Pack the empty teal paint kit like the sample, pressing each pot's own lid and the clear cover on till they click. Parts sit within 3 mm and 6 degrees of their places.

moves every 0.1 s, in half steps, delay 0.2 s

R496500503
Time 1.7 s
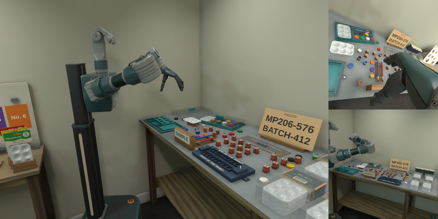C515 R509549550500600500600500502096t515488623i521606624m504606625r487607622l472604602e481513468

hold
R495502506503500504500
R489506513510502507500e498504495
R484510519518504513500e497508492
R476514526524504520500e494506488
R471514533530506525500e495512487
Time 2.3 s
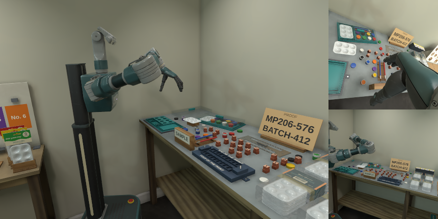C515 R507550552495600506600505500096t515488623i521606624m504606625r487607622l472604602e481513467

R465512541538510532500e493512486
R457508548544514539500e493512483
R453500553548520547500e492514480
R451488556554524555500e491518478
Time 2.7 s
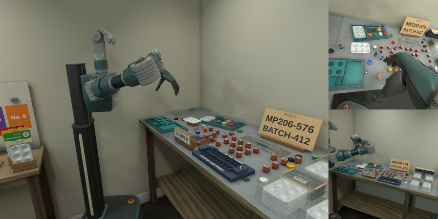C515 R499553561474591531596528498096t515488623i521606624m504606625r487607622l472604602e480515464

R452474559558530563500e489518477
R458458560561536571500e488520474
R469440556564542579500e486522473
R484422548565548587500e484524473
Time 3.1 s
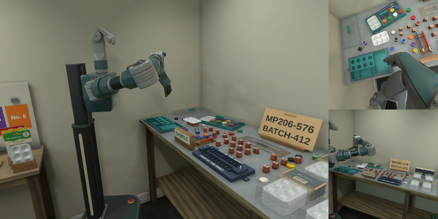C515 R489547574452555569574567499096t515488623i521606624m504606625r487607622l472604602e478518461

R504410537567552596500e482526469
R531402524568556603500e481526471
R559400506567558610500e479524470
R587406486566560616500e480526473
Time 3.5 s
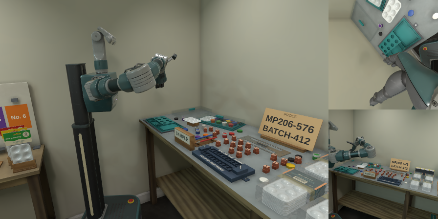C515 R490527583469487594520596519096t515488623i521606624m504606625r487607622l472604602e475522455

R609420463566560621500e478526472
R625444442567560623500e478530472
R638472420568560626500e477530474
R640502403569560624500
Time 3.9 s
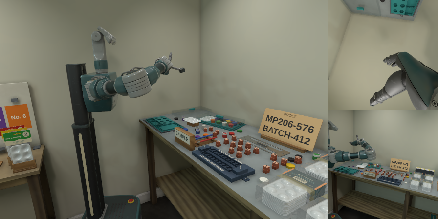C515 R514509576539450577463568563096t515488623i521606624m504606625r487607622l472604602e470526450

R633534389570560622500
R618564379570560618500e473524474
R598590374567562614500e475528477
R573610375565562609500e476526480
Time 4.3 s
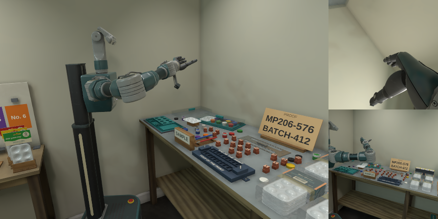C515 R544515553595487529470493595096t515488623i521606624m504606625r487607622l472604602e465530445

R546620380563562601500e473518478
R522626389557562594500e476516482
R499626400551562589500e476512482
R478620412547560582500e478512485
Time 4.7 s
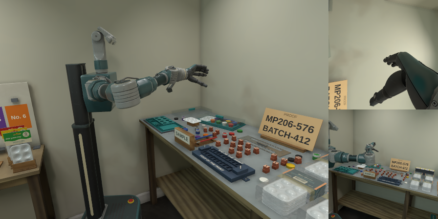C515 R556542526585553496533453582096t515488623i521606624m504606625r487607622l472604602e461534441

R464610423540556574500
R453596436533552565500
R450582447528548558500
R449568458522542551500
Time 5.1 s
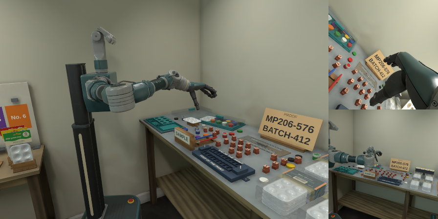C515 R549567509541591492583466545096t515488623i521606624m504606625r487607622l472604602e456537438

R452556466517536544500
R457544475512530535500
R464530483509522527500
R474518490507514519500
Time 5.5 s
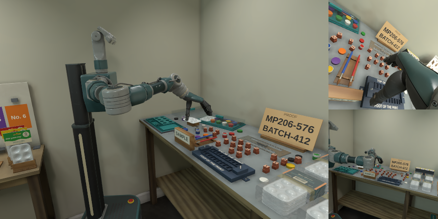C515 R538579501509600498598491518096t515488623i521606624m504606625r487607622l472604602e454538436

R485510495502508510500
hold
R496500503499500502500
R499498502
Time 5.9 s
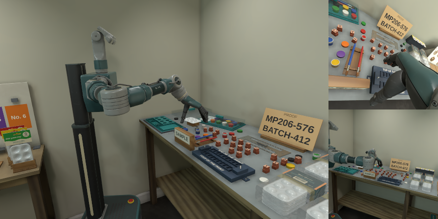C515 R534582500500600500599500510096t515488623i521606624m504606625r487607622l472604602e453538436

hold
hold
Ri499500500m500491500r500498500
Ri497500500m500470494r500475500l501490505
Ri495500500m501448474r501445484l504460505
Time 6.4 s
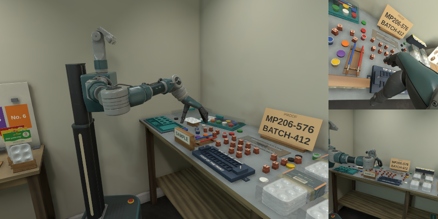C515 R534582500499600500599501511096t515488623i521606624m504606625r487607622l472604602e453538436

Rm502451454r502442458l507438483
Ri497500500m502473459r502465448l506451456
Rr501489468l503479458
Rm500499493l500499479
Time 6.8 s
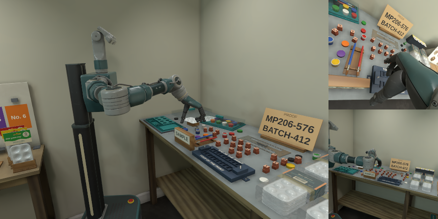C515 R534582500500600500599500511073t515488623i516604624m505547588r489543591l478547596e453538436

Rr501500498l500500494
R496502503t500503501i500493502r500501496l500500495
R497520501t500508501i500487501r500501496e499500497
R498536499t500511501i500485501
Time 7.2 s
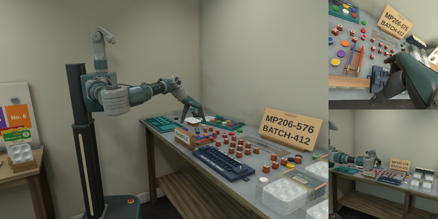C515 R534582500500600500599500511072t515488623i515605624m506544575r490540570l479538563e453538436

R499542497498502499500t500512500i500489499
R498536499t500512500i500489500
R497520501t500512500i500487500
Rt500513500i500489500
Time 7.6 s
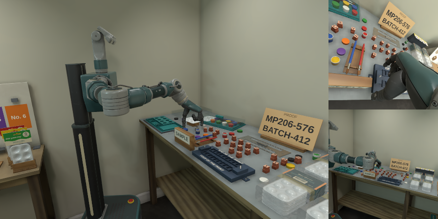C515 R534589499500600500599500510049t515502624i515587625m506544575r490540566l478539559e453540436

Rt500512500i500495500
Rt500505500i500494500m500500499
Rt502523496i503474494m501500497r500500498l501501498
Rt500501500i500499500m501500500r501500500l501500500
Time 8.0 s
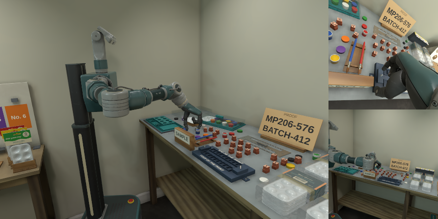C515 R534591499500600500599500510028t515517624i515576625m506544575r490540566l478539559e453540436

R498498504t500509498i500496499m500499500r500500499
Rt499492501i498513502m500500501r500500501l500500501
hold
R496498503m500500501
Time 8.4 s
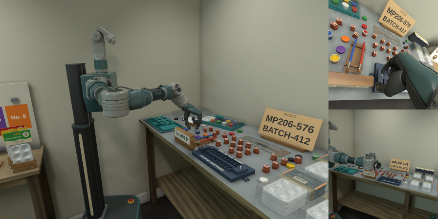C515 R534591499500600500599500510013t516527623i516566624m506543574r490540565l479539559e453540436

hold
hold
B503497505
B510491516
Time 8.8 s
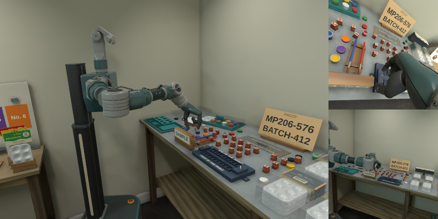C515 R534591499500600500599500510023t515520624i515574625m506543574r490540566l479539559e453540436

B521482533
B532474549
B541468563
B546464571
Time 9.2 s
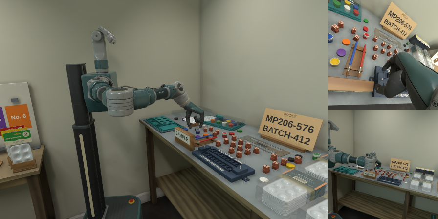C515 R541590503500600500599500516024t515520624i515574625m506543574r490540566l479539559e469540435

B549462574
B548462573
B545465568
B538470559
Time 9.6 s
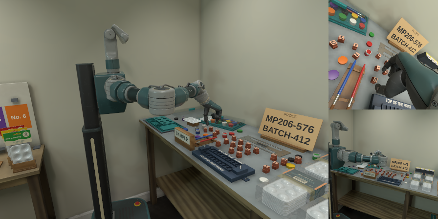C515 R569591519500600500594500535024t515520624i515574625m506543574r490540566l479539559e512540438

B530477546
B519485531
B508493514
hold
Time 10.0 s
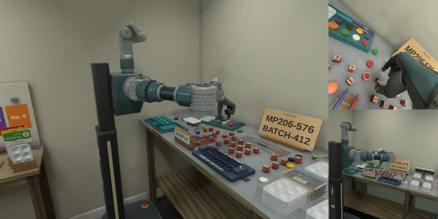C515 R587591536500600500587501550024t515520624i515574625m506543574r490540566l479539559e540540446

hold
hold
hold
hold
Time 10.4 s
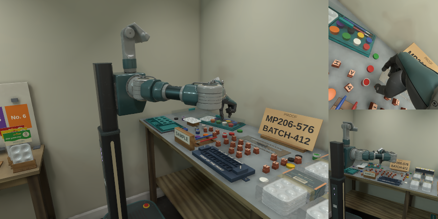C515 R587590537500600500586500551024t515520624i515574625m506543574r490540566l479539559e540540445

hold
hold
hold
R495524502
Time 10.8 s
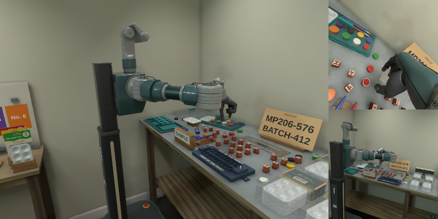C515 R588591538500600500586500551024t515520624i515574625m506543574r490540566l479539559e541540446

R494550504
R494572504
R497574501500498500500
R497578501
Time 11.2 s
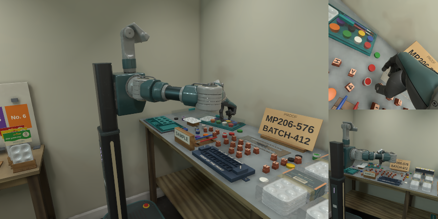C515 R587597538500600500586500551024t515520624i515574625m506543574r490540566l479539559e541543446

R497574501
R497560501
R497542501
R497520501
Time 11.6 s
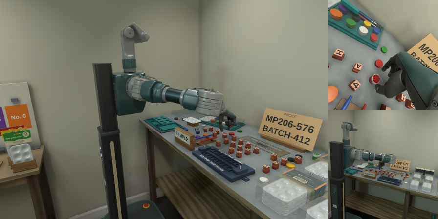C515 R587613538499600499586501552024t515520624i515574625m506543574r490540566l479539559e541549447

R497506501
hold
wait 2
Rt500503500i500498500
Rt500508500i500492500
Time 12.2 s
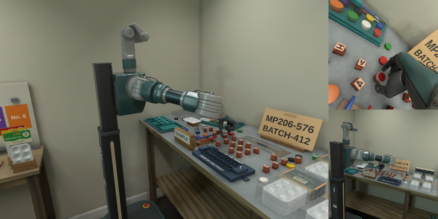C515 R587617538499600500586501552023t515520624i515574625m506543574r490540566l479539559e541550448

Rt500502500i500496500
Rt500505499i501495499m500500498r500500498l500500499
Rt500501500i500499500m499500500r499500500l500500501
Rt500503501i500497501r500500501l500500501
Rm500500501r500500501
Rt500501500i500495500
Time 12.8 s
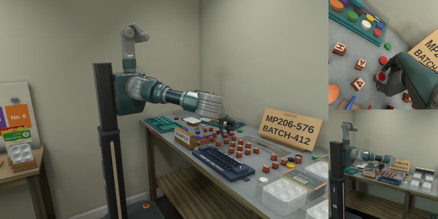C515 R587617538499600500586501552015t515526624i515568625m506543574r490540566l479539560e541550448

Rt500504499i500496499m500500499r500500499l500500499
Rt500506498i500495498m500500497r500500497l501500497
R497496501t500509498i500493498
R496474503m500500497r500500497l501500497e500484496
